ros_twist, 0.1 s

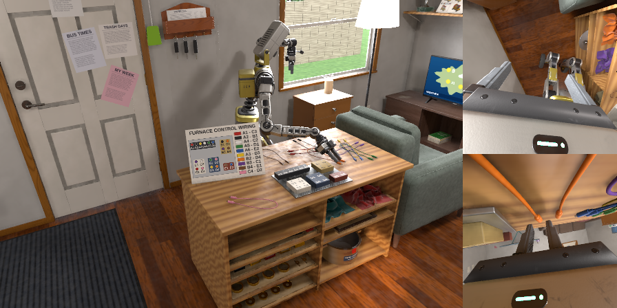R 445 -603 29, 57 -59 -58, 72 70 0, 25. L 283 288 349, 0 0 -100, 0 -100 0, 110. Base. Camera -98 -2383 990, -4 89 -45, 100 2 -5

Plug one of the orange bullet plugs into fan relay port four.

right_twist: {linear: {x: -0.009, y: 0.000, z: -0.016}, angular: {x: 0.00, y: 0.00, z: 0.00}}
right_gripper: {position: 0.025}
left_twist: {linear: {x: 0.000, y: 0.000, z: 0.000}, angular: {x: 0.00, y: 0.00, z: 0.00}}
left_gripper: {position: 0.110}
cmd_vel: {linear: {x: 0.000, y: 0.000}, angular: {z: 0.00}}
